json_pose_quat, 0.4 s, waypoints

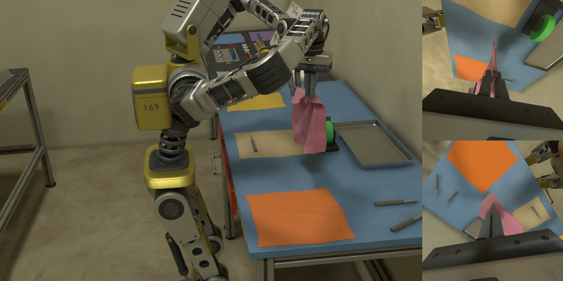R 399 -177 1199, 0 0 -100, -87 49 0, 2. L 399 -2 1137, 4 -37 -93, 100 9 1, 9. Base. Camera 41 -1479 1713, 4 90 -44, 100 -8 -6
{"right": {"position": [0.399, -0.177, 1.199], "rotation": [0.000, 0.504, -0.864, -0.002], "gripper": 0.002}, "left": {"position": [0.399, -0.002, 1.137], "rotation": [0.145, 0.664, 0.723, -0.125], "gripper": 0.009}, "base": [0.000, 0.000, 0.000]}

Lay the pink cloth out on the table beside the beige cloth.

{"right": {"position": [0.400, -0.189, 1.177], "rotation": [0.001, 0.614, -0.789, -0.002], "gripper": 0.000}, "left": {"position": [0.401, 0.004, 1.148], "rotation": [0.067, 0.688, 0.720, -0.058], "gripper": 0.008}}
